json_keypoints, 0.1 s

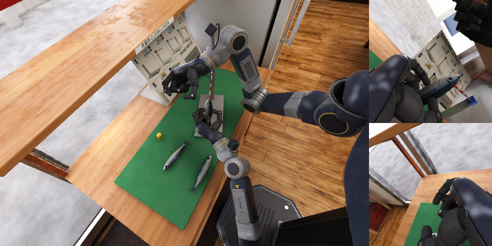R 503 -51 297, -13 88 -46, 99 8 -13, 25, tips 16 19 107, 16 75 108, 7 43 74, -10 40 66, -21 39 59. L 447 -154 165, 36 -93 11, -93 -37 -1, 13, tips 17 -27 107, 17 -66 108, 6 -45 63, -10 -43 56, -22 -42 51. Base. Camera 262 223 695, 36 -43 -83, -85 -51 -10
{"right": {"points": [519.3, -155.7, 352.1, 481.0, -52.4, 299.4, 525.5, -48.6, 293.7], "thumb": [16.5, 19.0, 106.7], "index": [16.3, 74.9, 107.7], "middle": [6.7, 43.1, 74.1], "ring": [-9.7, 40.0, 65.7], "little": [-21.2, 38.7, 59.4]}, "left": {"points": [403.2, -43.2, 151.0, 431.2, -160.3, 164.4, 462.1, -148.1, 164.9], "thumb": [16.9, -27.0, 106.8], "index": [17.4, -65.7, 107.7], "middle": [6.3, -44.7, 62.8], "ring": [-10.0, -43.3, 55.8], "little": [-21.9, -41.9, 50.9]}, "base": [0.0, 0.0, 0.000]}

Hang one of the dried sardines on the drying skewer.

{"right": {"points": [519.2, -155.5, 352.1, 480.6, -52.3, 299.4, 525.6, -48.5, 293.7], "thumb": [17.1, 18.7, 106.7], "index": [16.5, 75.2, 107.6], "middle": [6.7, 43.1, 74.2], "ring": [-9.8, 40.0, 65.8], "little": [-20.5, 38.8, 58.6]}, "left": {"points": [404.7, -48.7, 150.7, 438.7, -163.4, 164.0, 457.3, -156.1, 164.3], "thumb": [17.0, -32.5, 104.4], "index": [18.3, -58.7, 104.7], "ring": [-10.1, -43.6, 55.6], "little": [-21.5, -41.9, 50.9]}, "base": [0.0, -0.1, 0.000]}
